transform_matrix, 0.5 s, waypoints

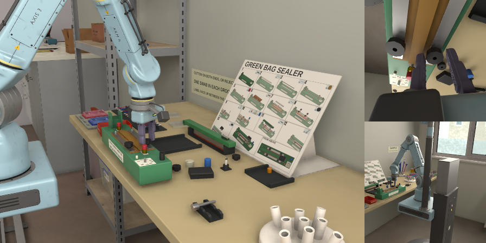R 430 -59 81, 0 -1 -100, 89 46 0, 30. Base. Camera 79 -977 417, 44 85 -28, 89 -46 0
matrix: -0.459 0.888 0.000 0.430 0.888 0.459 -0.006 -0.059 -0.005 -0.002 -1.000 0.081; gripper: 0.030
base: 0.000 0.000 0.000

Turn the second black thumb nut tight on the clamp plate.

matrix: -0.861 0.509 -0.004 0.437 0.509 0.861 -0.003 -0.063 0.002 -0.004 -1.000 0.081; gripper: 0.000
